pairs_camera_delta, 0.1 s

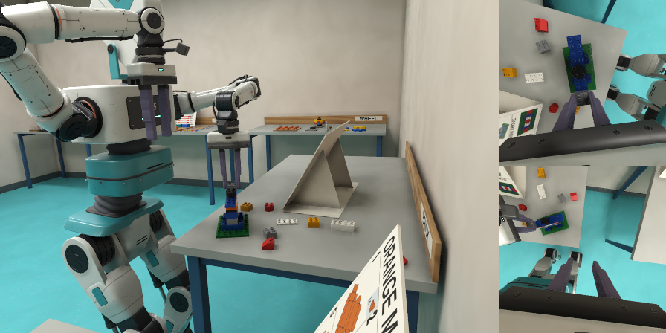R -226 -83 853, 5 97 22, -39 22 -89, 48. L -57 56 1084, 5 98 22, -100 5 -1, 30. Base. Camera 411, -5 -97 -22

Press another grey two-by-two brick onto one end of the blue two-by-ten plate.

R: position x=+1 y=+0 z=+0 | L: position x=+1 y=+9 z=+2 rotation rx=+0.2 ry=+0.0 rz=-0.1 grip=-30 | base forward=+0 left=+0 turn_left=+0.0
